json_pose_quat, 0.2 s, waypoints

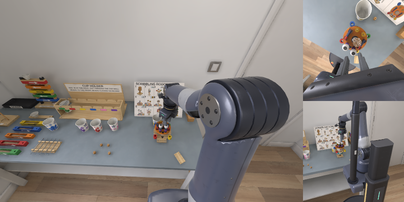R 464 86 1002, 2 2 -100, 77 -63 1, 29. Base. Camera 25 158 1528, 76 3 -65, 5 -100 0
{"arm": {"position": [0.464, 0.086, 1.002], "rotation": [0.003, -0.904, -0.428, -0.014], "gripper": 0.029}, "base": [0.000, 0.000, 0.000]}

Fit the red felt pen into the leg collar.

{"arm": {"position": [0.463, 0.085, 1.007], "rotation": [0.004, -0.904, -0.428, -0.022]}}
